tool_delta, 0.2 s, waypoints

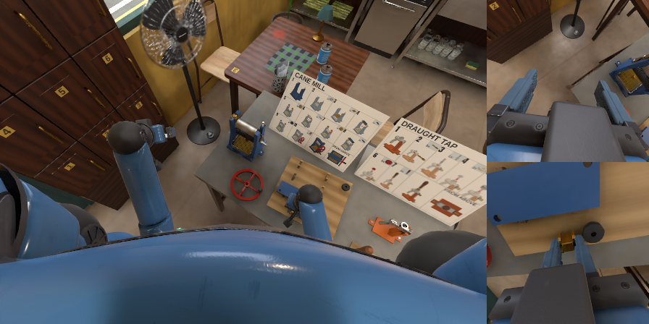R 208 866 186, 0 100 0, 87 0 -49, 24. L -283 583 375, -11 82 56, 98 0 19, 94. Base. Camera 1708, 0 90 43, 100 0 0

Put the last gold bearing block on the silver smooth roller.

R503496482500500500476 L500500500 B500500500
